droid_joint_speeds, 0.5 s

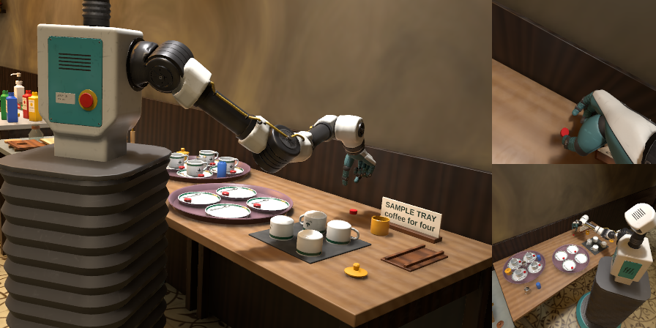R joints 26 47 69 41 -60 23, 532 -597 910, 15 19 -97, 83 -56 2, 26, tips 15 18 125, 15 76 125, 6 43 74, -10 40 66, -21 39 59. Torso joints 369. Base. Camera -1174 -702 1320, 94 25 -22, 27 -96 5

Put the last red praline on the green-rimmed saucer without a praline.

[0.22, -0.20, -0.59, -0.12, 0.30, -0.18, 0.72, 0.000, 0.000, 0.000, 0.000, 0.000, 0.000, 0.000, 0.000, 0.000, 0.000, 0.000, 0.000, 0.000, 0.000, 0.000, 0.000, 0.000, 0.000, 0.000]
